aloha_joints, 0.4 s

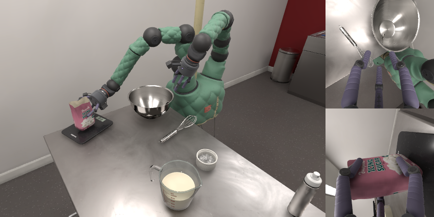R joints 109 -22 82 66 -48 -56 -89, -20 -799 109, 33 -92 -22, -53 1 -85, 85. L joints -62 62 -9 67 15 82 156, 239 -388 246, -40 -12 -91, -91 -5 41, 51. Torso joints 209. Camera 923 -1013 704, -66 52 -54, 61 79 1
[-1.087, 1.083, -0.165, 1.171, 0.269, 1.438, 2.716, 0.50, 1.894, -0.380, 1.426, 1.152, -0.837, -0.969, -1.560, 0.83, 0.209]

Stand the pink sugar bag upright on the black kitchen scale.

[-1.087, 1.082, -0.164, 1.173, 0.269, 1.437, 2.715, 0.50, 1.887, -0.347, 1.447, 1.126, -0.797, -0.995, -1.596, 0.79, 0.210]
